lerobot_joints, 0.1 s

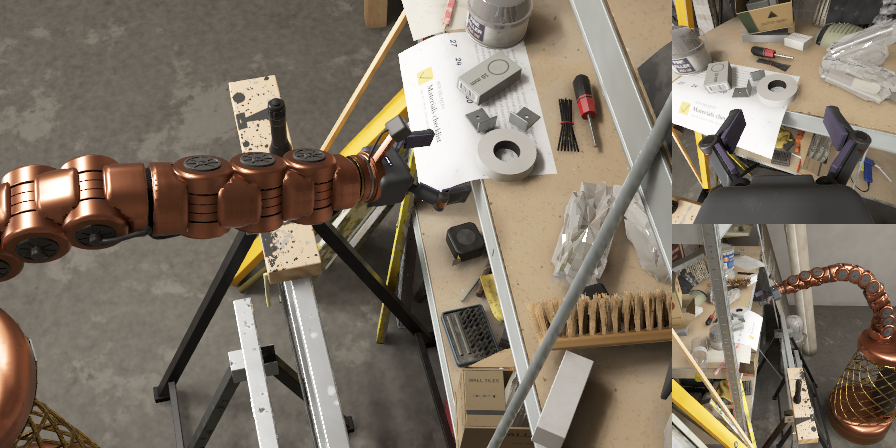R joints -7 12 2 16 57 5 115, 869 119 1308, 91 28 -31, 30 -95 1, 96. Torso joints 644. Camera 627 -696 2397, 6 56 -83, 99 -12 -1
{"j1.pos": -6.8, "j2.pos": 12.1, "j3.pos": 2.3, "j4.pos": 16.3, "j5.pos": 57.0, "j6.pos": 4.5, "j7.pos": 115.2, "grip.pos": 100, "t1.pos": 644.3}

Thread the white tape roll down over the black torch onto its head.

{"j1.pos": -7.4, "j2.pos": 13.6, "j3.pos": 0.9, "j4.pos": 14.9, "j5.pos": 58.3, "j6.pos": 3.3, "j7.pos": 118.1, "grip.pos": 100, "t1.pos": 644.3}
